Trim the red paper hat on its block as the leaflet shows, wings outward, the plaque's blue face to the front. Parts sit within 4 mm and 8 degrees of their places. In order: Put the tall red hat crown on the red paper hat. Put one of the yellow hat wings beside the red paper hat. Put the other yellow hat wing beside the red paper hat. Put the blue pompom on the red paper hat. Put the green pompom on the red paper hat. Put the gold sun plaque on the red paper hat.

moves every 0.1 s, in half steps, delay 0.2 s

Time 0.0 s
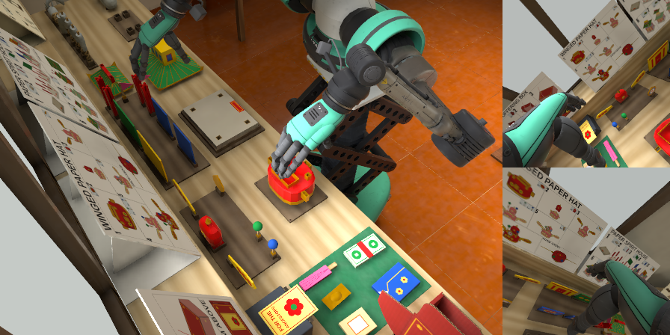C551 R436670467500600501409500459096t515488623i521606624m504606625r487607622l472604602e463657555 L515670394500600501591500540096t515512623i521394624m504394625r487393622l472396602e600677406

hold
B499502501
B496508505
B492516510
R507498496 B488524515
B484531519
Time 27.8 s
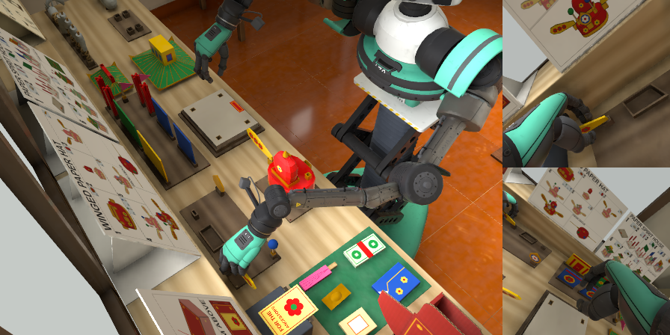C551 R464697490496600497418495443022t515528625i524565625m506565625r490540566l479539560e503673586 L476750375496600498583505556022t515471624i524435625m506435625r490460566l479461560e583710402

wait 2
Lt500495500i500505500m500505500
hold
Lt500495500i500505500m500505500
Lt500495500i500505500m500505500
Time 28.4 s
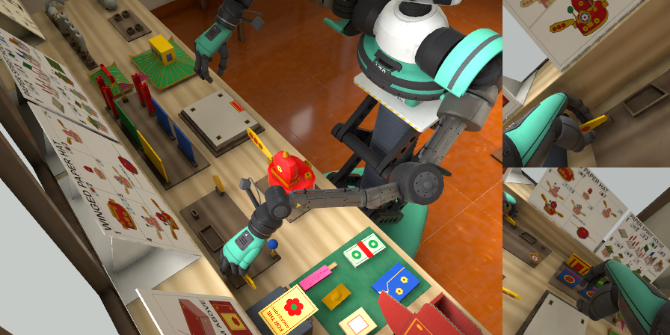C551 R464697490496600497418495443022t515528625i524565625m506565625r490540566l479539560e503673586 L476750375496600498583505556015t515468624i524438625m506439626r490460566l479461560e583710402

Li500505500m500505500
Lt499496500i500505500m500505500
Lt499495500i500506500m500506500
Lt500495500i500500499m500500499
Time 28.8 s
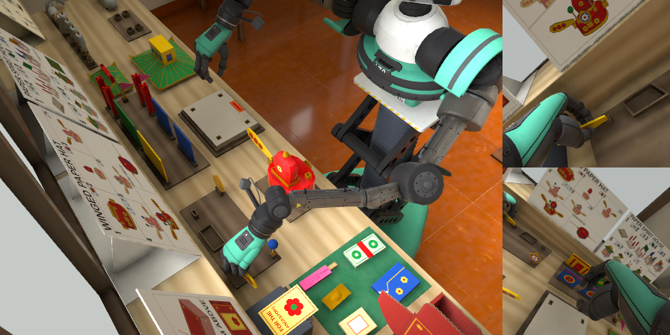C551 R464697490496600497418495443022t515528625i524565625m506565625r490540566l479539560e503673586 L476750375496600498583505556003t515462625i524444626m506444626r490460566l479461560e583710402

Li500501499m500502499
Lt501494497i499506498m500505497r500500499l500500499
Lt501488495i498510497m500509496r500500497l500500497
Lt502484493i497512496m499511495l501500497
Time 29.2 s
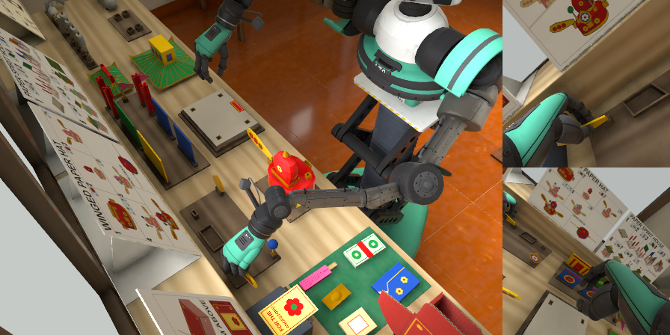C551 R464697490496600497418495443022t515528625i524565625m506565625r490540566l479539560e503673586 L476750375496600498583505556000t515460624i525444626m506445626r490460566l479461559e583710402

L500494503m499510496r500500497
L500482503i498510496m499509496r500500497l501499497
L501470501i498510496
L503456500t501485494r500500497l500500498
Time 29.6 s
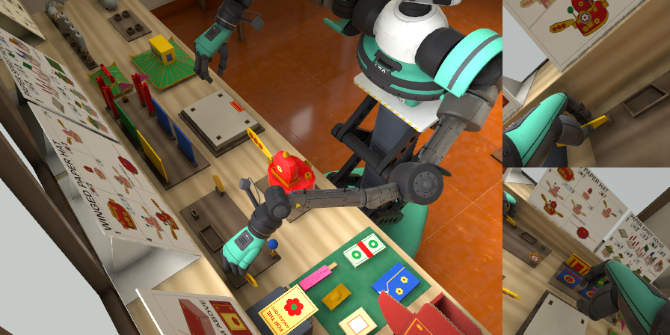C551 R463697490496600497418495443022t515528625i524565625m506565625r490540566l479539560e503673586 L476749375496600498583505556000t515460624i524445626m506446626r490460562l479461556e582709402

L507442504r500499497l500500498
L516428512
L535432527i498506498r500499498l500499498
L555434543499498499500r500499498l500499498
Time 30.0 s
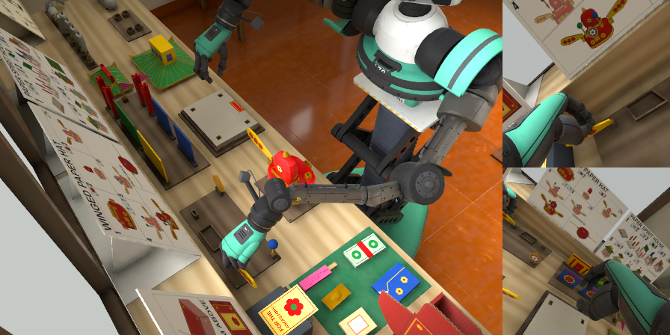C551 R464697491496600497418495443022t515528625i524565625m506565625r490540566l479539560e503673586 L478738377495600497583505556000t515455623i524449624m505450624r490459558l479460553e583707400

L575440557t502489495
L584448565499500499500r500499499l500499499
L591460569499500499500r500499499l500499499e559512475
L593470573
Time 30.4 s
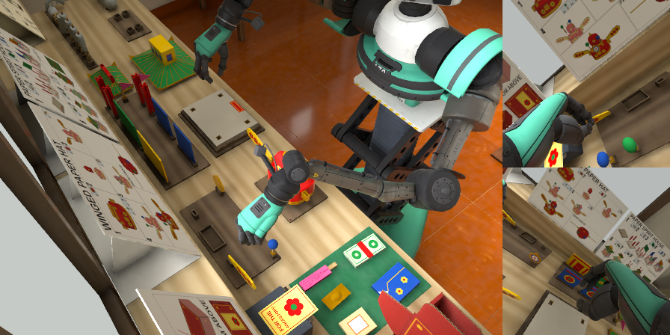C551 R463697490496600497418495443022t515528625i524565625m506565625r490540566l479539560e503673586 L490727386495600496582506556000t515455622i523449625m505450624r490458557l478459551e593710395

L594478575498498496500t501492497i499505498m500504498r499499498l500499499
L593482573t500501501i500501500m501500500l500499499
L593488573t500502501i500500499m501499500r500500501l501500501
L594492572500500497500i500501500r500501503l501501503
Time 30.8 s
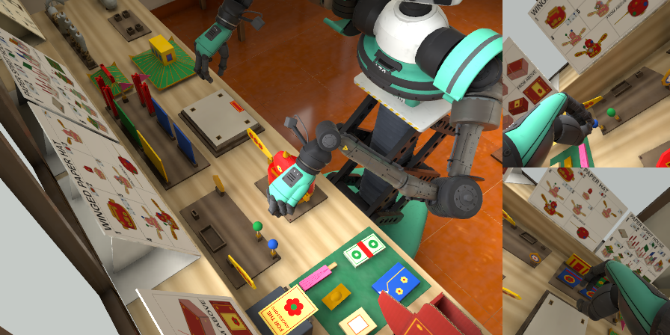C551 R464697490496600497418495443022t515528625i524565625m506565625r490540566l479539560e503673586 L509722401495600494582507557000t515456623i524448625m506449624r490457555l478458550e604713392

L583506564t500499500i499501500m500501500r500501504l501502503
L561526546l500501502e538510497
L536536528500500497500r500500502l500501502
L516534512t500498499i500502499
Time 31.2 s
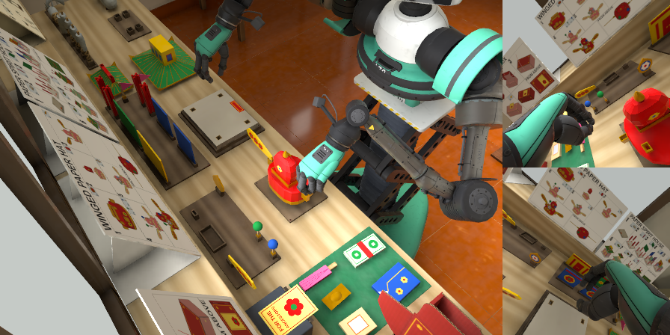C551 R464697491496600497418495443022t515528625i524565625m506565625r490540566l479539560e503673586 L526724414496600493582507557000t515458624i523448625m506449625r490458559l478459553e613715391

L504522504r500500501l501500501
hold
hold
L500500500t500498500
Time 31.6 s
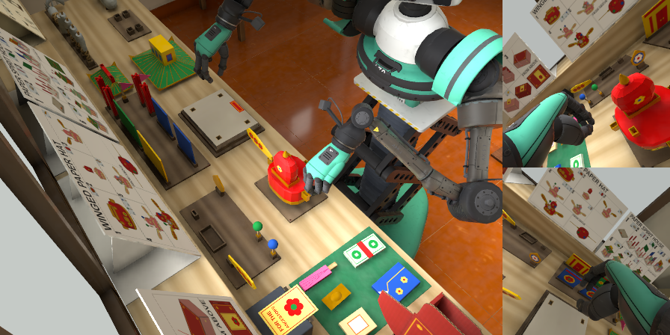C551 R464697490496600497418495443022t515528625i524565625m506565625r490540566l479539560e503674586 L527728415497600493582507557000t515457623i524448625m506449625r490458560l479460555e616717391

hold
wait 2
L500490500
L499478499t500502500i500498500m500498500r500501501l500501501
L483466486t500509500i501492500m500491500r500502503l500500502
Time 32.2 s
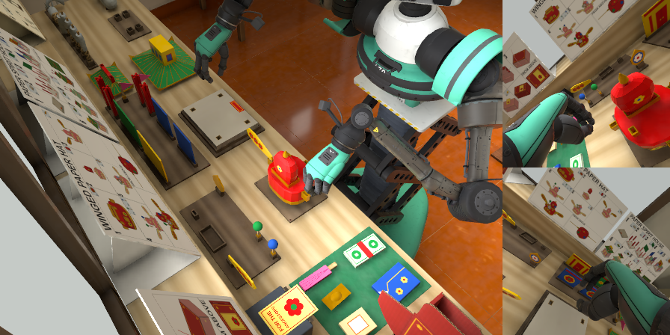C551 R464697490496600497418495443022t515528625i524565625m506565625r490540566l479539560e503674586 L527727415497600494582506557000t515457624i524448625m506449625r490458560l479460555e615717391

L462462473501500501500t500514501i500487501m500487500r500502504l500500502
L438474453i500489500m500489500l500500502
L422490440503502500500r500500502l500500502
L410502432
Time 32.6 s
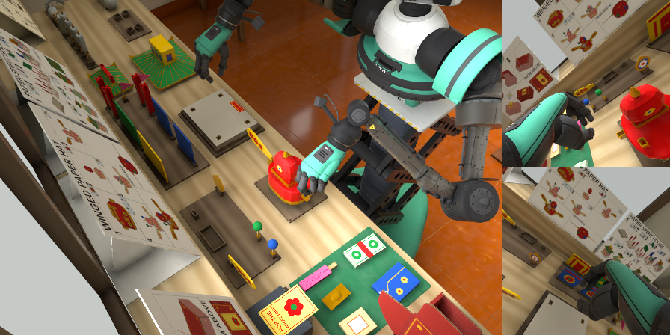C551 R464697491496600497418495443022t515528625i524565625m506565625r490540566l479539560e503674586 L520721410496600494582506557018t515469625i524437626m506437625r490461564l478460557e609714391

L409506431503502503500r500499501
L410512432r500499501l500501501
L410516432e452480510
L410520432501500501500l501501501
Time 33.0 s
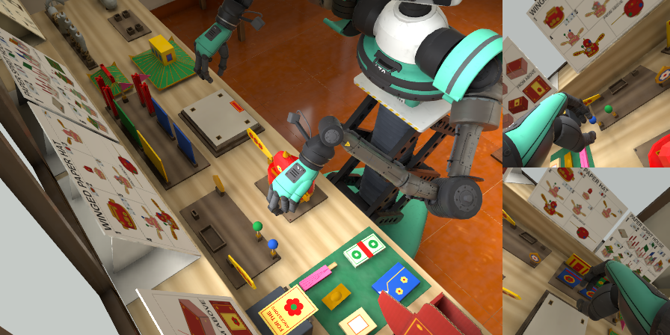C551 R464697490496600497418495443022t515528625i524565625m506565625r490540566l479539560e503674586 L502722396497600497583505556022t515471625i524435625m506435625r490460566l478460559e599712393

L413524432
L419538438502502504500
L426546444
L442552457500500503500
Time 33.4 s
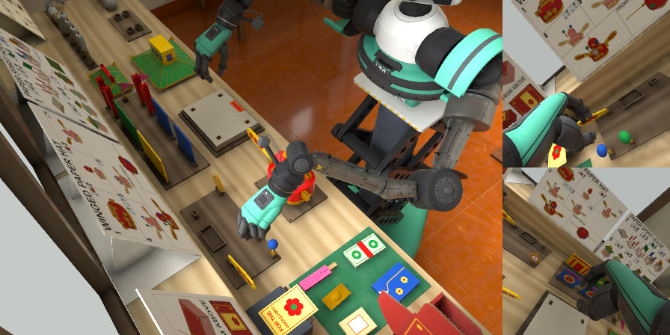C551 R464697490496600497418495443022t515528625i524565625m506565625r490540566l479539560e503673586 L485728383497600498583504556022t515472625i524435625m506435625r490460566l479461560e588707396

L458550469
L478540482
L491528492
L500516497
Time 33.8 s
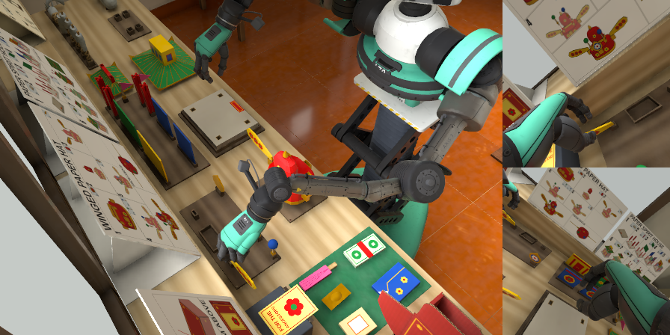C551 R463697490496600497418495443022t515528625i524565625m506565625r490540566l479539560e503673586 L475738376496600499583504556022t515472625i524435625m506435625r490460566l479461560e581705400

hold
hold
hold
hold
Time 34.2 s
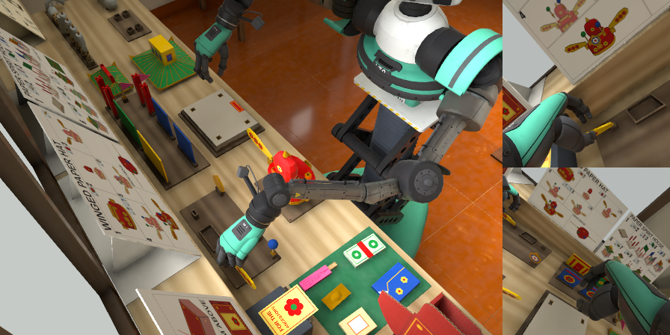C551 R464697490496600497418495443022t515528625i524565625m506565625r490540566l479539560e503673586 L475739376496600498583505556022t515472625i524435625m506435625r490460566l479461560e581706401

L501510499
L503522497
L503540497500498500500
L501548499
L501544501
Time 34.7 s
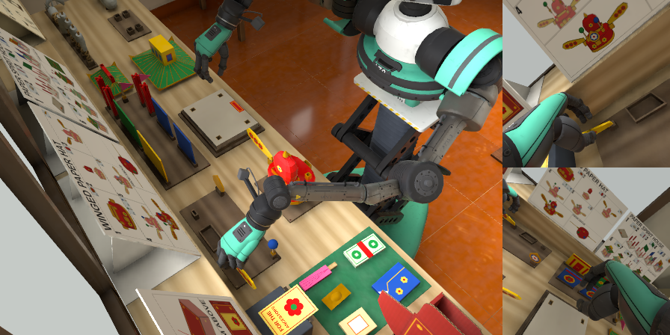C551 R464697490496600497418495443022t515528625i524565625m506565625r490540566l479539560e503673586 L475743376495600498583505556022t515472625i524435625m506435625r490460566l479461560e582708401

L501528499
L501514499
hold
hold
